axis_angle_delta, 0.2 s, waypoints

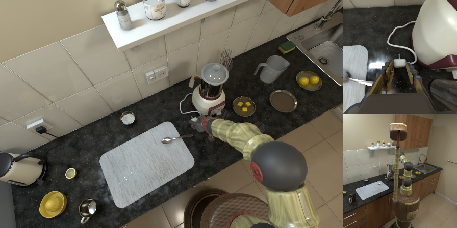R 617 48 39, 49 12 -86, 23 -97 0, 38. Base. Camera 226 237 1062, 42 -5 -90, -23 -97 -5

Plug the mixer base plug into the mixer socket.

position: 0.0 0.0 -0.1; rotation: 0.43 0.76 -0.48 0.3; gripper: 0.0
base: 0.0 0.0 0.0
